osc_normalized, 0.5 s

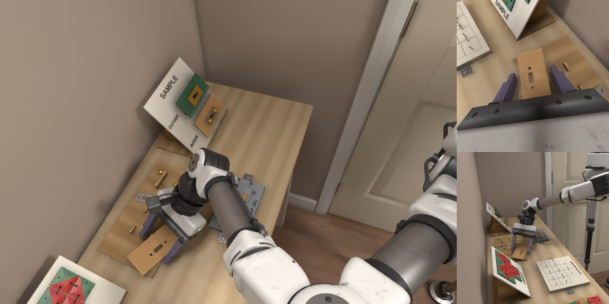R 775 150 26, 46 54 -70, 85 -49 17, 68. Camera 520 345 715, 19 -55 -81, -97 -24 -6

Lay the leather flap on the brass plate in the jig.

[0.000, -0.001, -0.002, 0.013, -0.004, 0.000, 0.09]
